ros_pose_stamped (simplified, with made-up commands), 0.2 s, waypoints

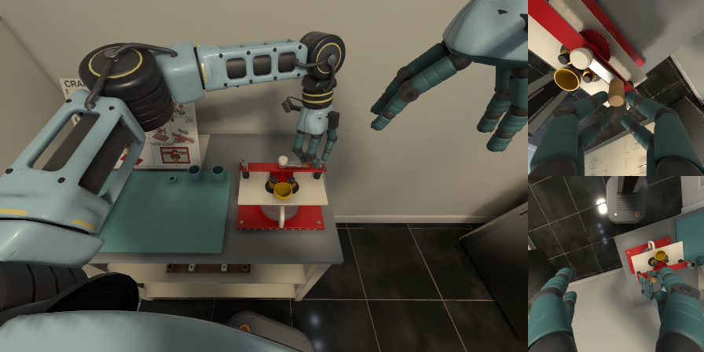R 403 -119 420, 0 0 -100, 0 100 0, 112, tips 19 -66 131, 19 66 131, -19 66 131, -19 -66 131. L 502 12 217, -13 -17 -98, 89 -46 -4, 19, tips 19 18 132, 19 -18 132, -19 -16 131, -19 15 131. Base. Camera 127 22 584, 60 19 -78, 30 -95 0
right_pose: {position: {x: 0.4029, y: -0.1194, z: 0.4199}, orientation: {x: 0.000, y: -1.000, z: 0.000, w: 0.001}}
right_gripper: {position: 0.1117}
right_thumb: {thumb_x: 0.0186, thumb_y: -0.0659, thumb_z: 0.1311}
right_index: {index_x: 0.0186, index_y: 0.0657, index_z: 0.1312}
right_middle: {middle_x: -0.0186, middle_y: 0.0657, middle_z: 0.1312}
right_ring: {ring_x: -0.0186, ring_y: -0.0657, ring_z: 0.1312}
left_pose: {position: {x: 0.5020, y: 0.0119, z: 0.2173}, orientation: {x: 0.850, y: 0.516, z: -0.099, w: 0.039}}
left_gripper: {position: 0.0195}
left_thumb: {thumb_x: 0.0190, thumb_y: 0.0180, thumb_z: 0.1317}
left_index: {index_x: 0.0186, index_y: -0.0177, index_z: 0.1316}
left_middle: {middle_x: -0.0186, middle_y: -0.0163, middle_z: 0.1312}
left_ring: {ring_x: -0.0186, ring_y: 0.0146, ring_z: 0.1310}
base: {forward: 0.0000, left: 0.0000, turn_left: 0.000}

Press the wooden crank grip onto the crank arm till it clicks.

right_pose: {position: {x: 0.4029, y: -0.1192, z: 0.4199}, orientation: {x: 0.000, y: -1.000, z: 0.001, w: 0.001}}
left_pose: {position: {x: 0.5019, y: 0.0119, z: 0.2172}, orientation: {x: 0.850, y: 0.516, z: -0.100, w: 0.039}}
left_gripper: {position: 0.0032}
left_thumb: {thumb_x: 0.0190, thumb_y: 0.0120, thumb_z: 0.1297}
left_index: {index_x: 0.0186, index_y: -0.0087, index_z: 0.1286}
left_middle: {middle_x: -0.0186, middle_y: -0.0113, middle_z: 0.1292}
left_ring: {ring_x: -0.0186, ring_y: 0.0086, ring_z: 0.1289}
base: {forward: 0.0001, left: 0.0001, turn_left: 0.000}
